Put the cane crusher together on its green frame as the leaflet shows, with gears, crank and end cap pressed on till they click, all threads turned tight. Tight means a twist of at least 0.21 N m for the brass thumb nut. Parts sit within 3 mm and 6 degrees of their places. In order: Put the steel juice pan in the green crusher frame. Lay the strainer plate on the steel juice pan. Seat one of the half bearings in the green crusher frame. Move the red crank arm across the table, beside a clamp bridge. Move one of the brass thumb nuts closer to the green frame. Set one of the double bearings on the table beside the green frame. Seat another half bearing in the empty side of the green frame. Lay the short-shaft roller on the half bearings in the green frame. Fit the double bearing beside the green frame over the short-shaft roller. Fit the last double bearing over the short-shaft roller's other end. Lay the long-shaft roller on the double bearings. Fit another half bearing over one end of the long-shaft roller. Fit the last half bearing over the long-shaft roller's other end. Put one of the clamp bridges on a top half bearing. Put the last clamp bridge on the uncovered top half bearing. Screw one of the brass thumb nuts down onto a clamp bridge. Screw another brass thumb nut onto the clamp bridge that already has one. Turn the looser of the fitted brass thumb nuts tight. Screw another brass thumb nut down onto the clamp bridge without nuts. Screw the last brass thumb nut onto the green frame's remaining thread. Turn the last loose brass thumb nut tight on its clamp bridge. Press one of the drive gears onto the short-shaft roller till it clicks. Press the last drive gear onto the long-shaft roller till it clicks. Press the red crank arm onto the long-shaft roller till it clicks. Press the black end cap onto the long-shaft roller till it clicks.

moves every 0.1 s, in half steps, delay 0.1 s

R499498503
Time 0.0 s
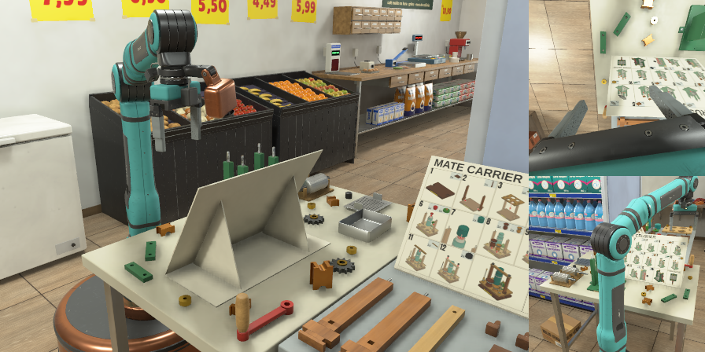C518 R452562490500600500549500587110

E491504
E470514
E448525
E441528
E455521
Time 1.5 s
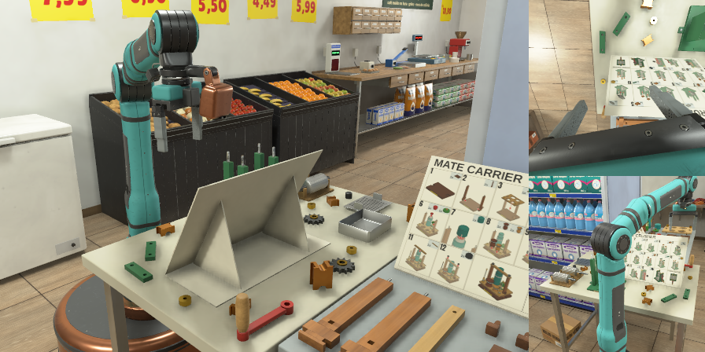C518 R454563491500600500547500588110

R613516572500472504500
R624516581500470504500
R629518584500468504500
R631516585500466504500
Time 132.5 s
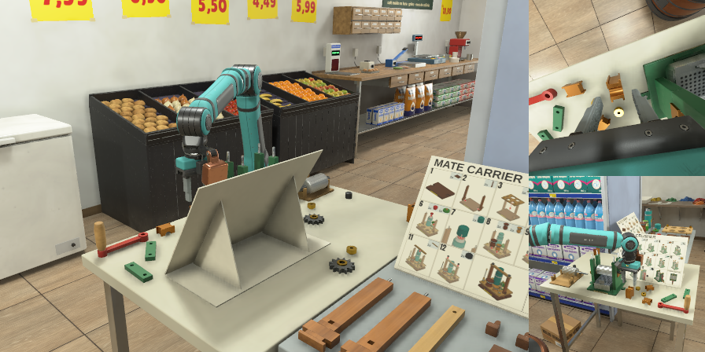C518 R448625571500600500576500565052

R498536499
R499548502
R499550502497500500500
R499546502
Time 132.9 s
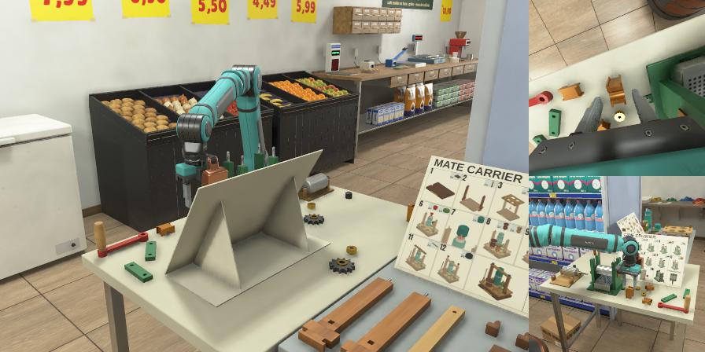C518 R448631570500600501576500565052

R500536503
R502526501
R502514501
hold
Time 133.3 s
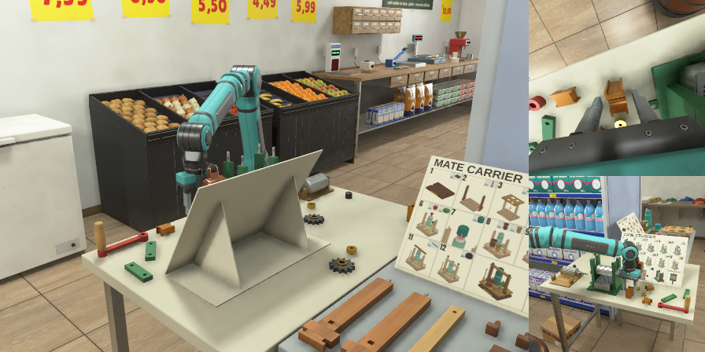C518 R448637570500600499576501565052

R500500503
R500498503500500500460
R500498503500500500460
R500498503500500500460
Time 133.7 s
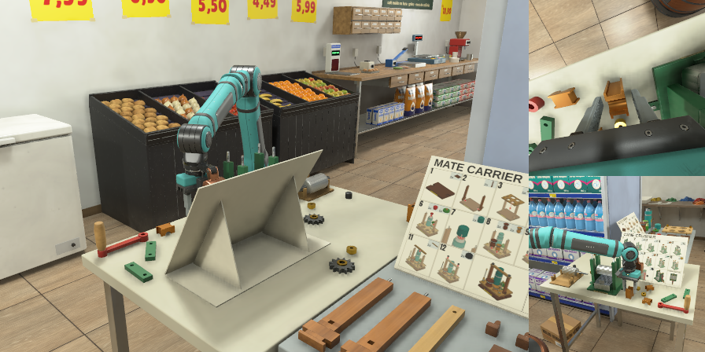C518 R448637570500600499576501565040

R500498503500500500471
R500496503
R500488503
R500476503
R500454503
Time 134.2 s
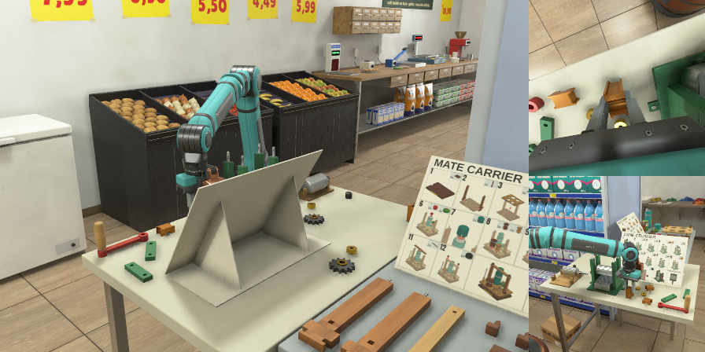C518 R448637570500600500576500565029

R503434503
R503432503
R502442501
R500462503
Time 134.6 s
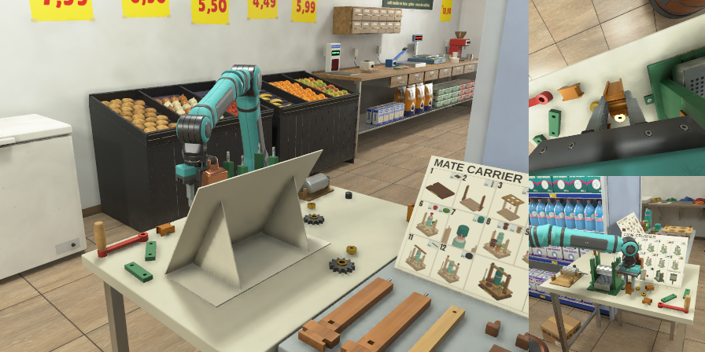C518 R448629570500600500576500565029

hold
hold
hold
hold
R505478504
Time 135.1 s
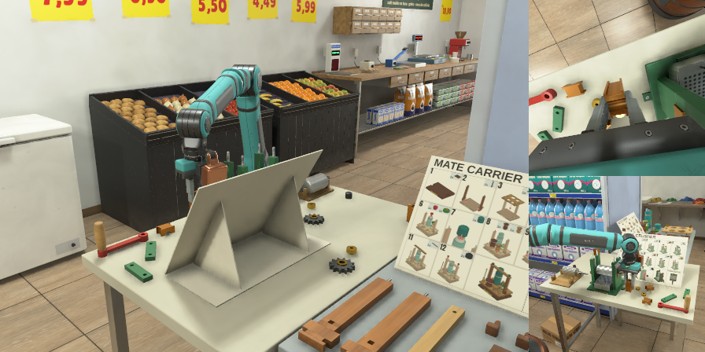C518 R448626570500600500576500565029

R509458505
R516422506500498500500
R522390508500496500500
R528366508500494500500
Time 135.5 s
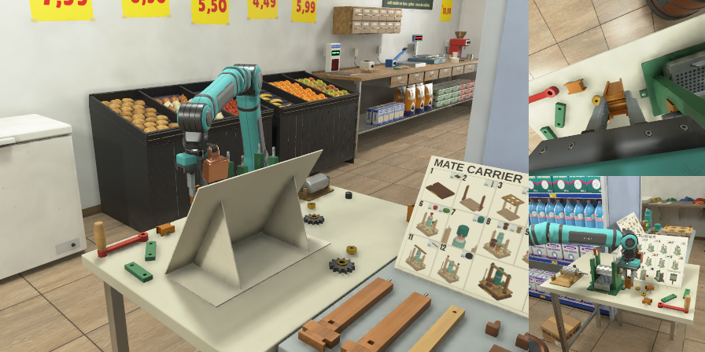C518 R449620571500600500576500565029

R531352511500494500500
R533348511500494500500
R535346512500494500500
R539352514500492500500
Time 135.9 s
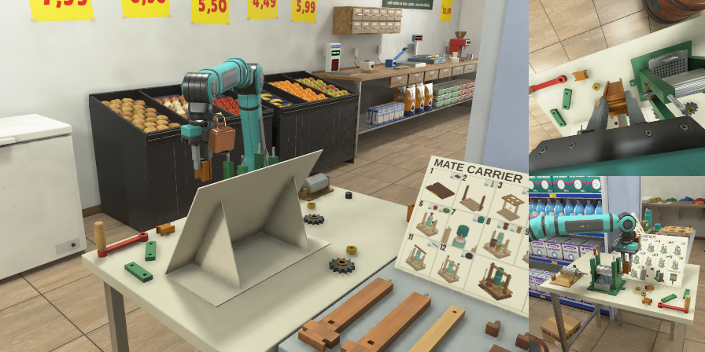C518 R454598572500600500574500568029

R544364514
R553394517500494500500
R563430519500496500500
R579474522500494500500
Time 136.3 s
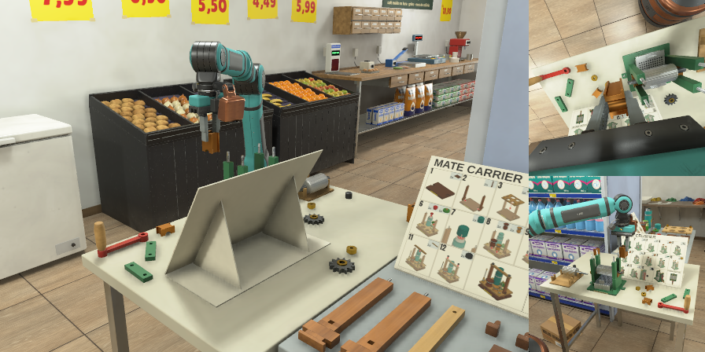C518 R461579574500600500571500570029

R591506525
R586522524500496500500
R568524520
R542514515500498500500
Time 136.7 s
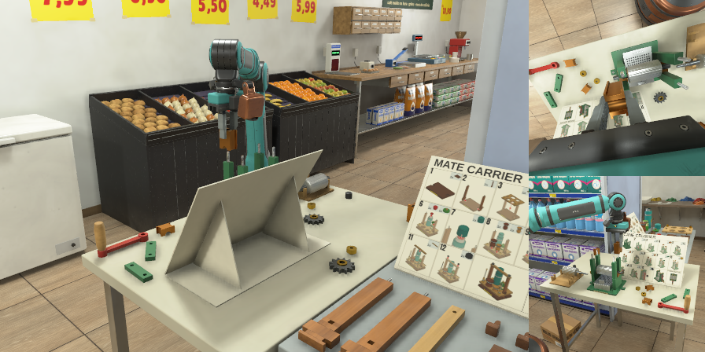C518 R474580577499600500570501572029

hold
R510498504
hold
hold
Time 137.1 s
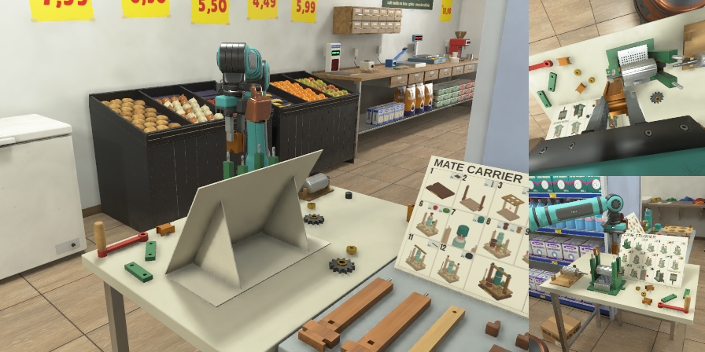C518 R477581578499600500569500572029

hold
R498506504
R497520506
R497538506
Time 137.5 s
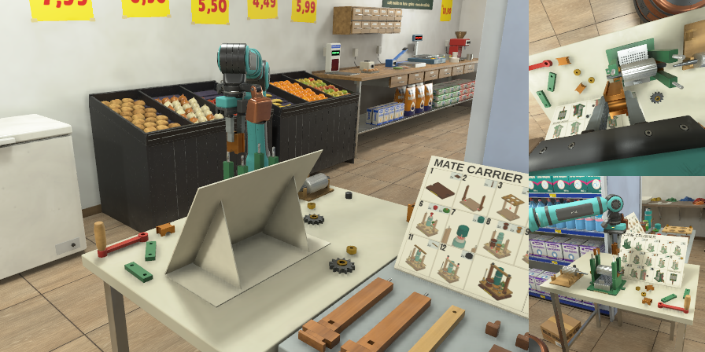C518 R477582578499600500569500572029

R498550504
R500550503
R501546501
R501548504499500499500
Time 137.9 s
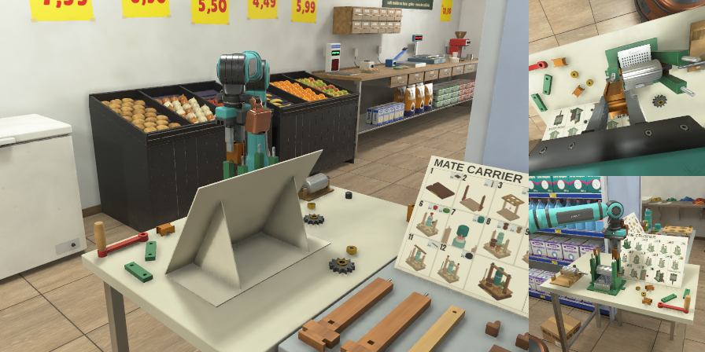C518 R477590578499600500569500572029

R501554504
R501564504
R500566503
R501564501
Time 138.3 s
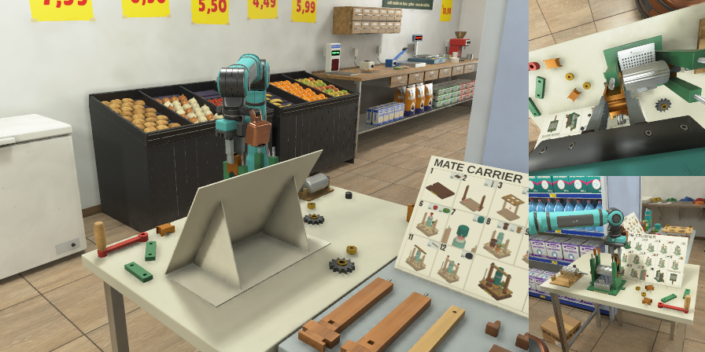C518 R477600578500600500569500572029

R500558503
R501544504
R501528504
R501512504
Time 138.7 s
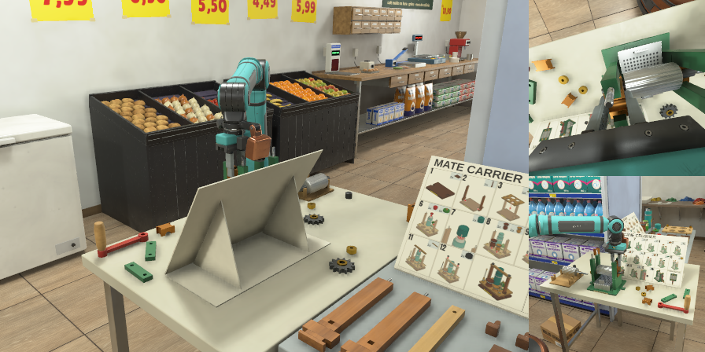C518 R477609578500600500569500572029

R501502501
hold
R501496501500500500500
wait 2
R501500501500500500511
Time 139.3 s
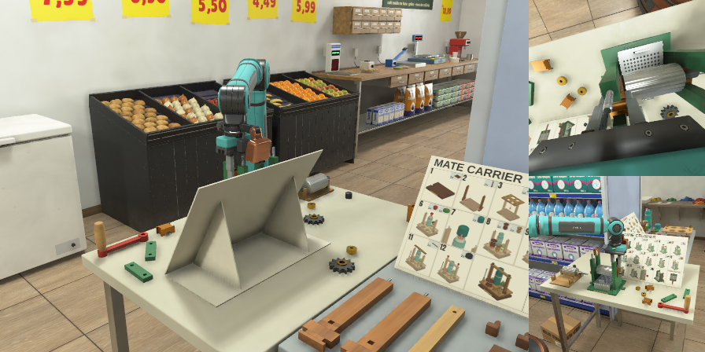C518 R477611578500600500569500572029

hold
hold
R500498503
hold
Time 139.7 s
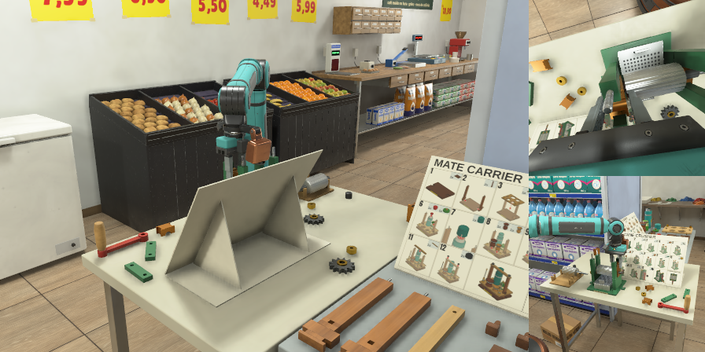C518 R477611578500600500569500572040

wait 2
R500480503
R501462504
R501436504
R501418504
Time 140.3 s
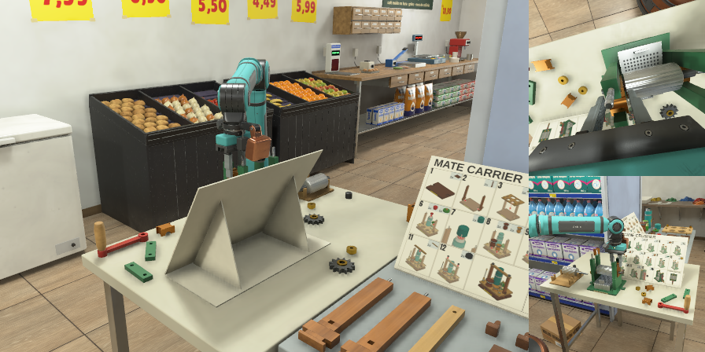C518 R477608578500600500569500572040

R501406501
R504402502
R516408502497500500500
R532420502496502501512
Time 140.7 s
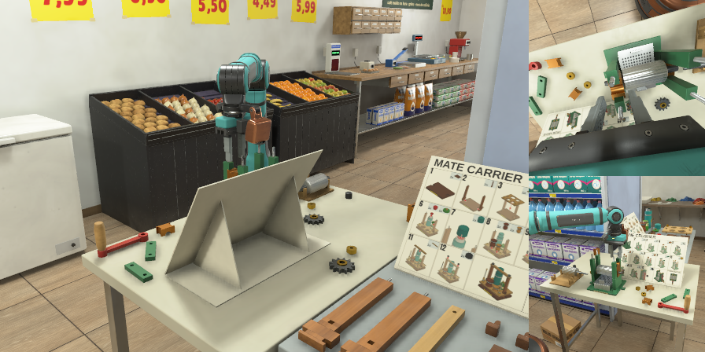C518 R477594578500600500569500572040

R564442500493504501500
R595462498492506500500
R625480496489508500500
R643488497487508498500
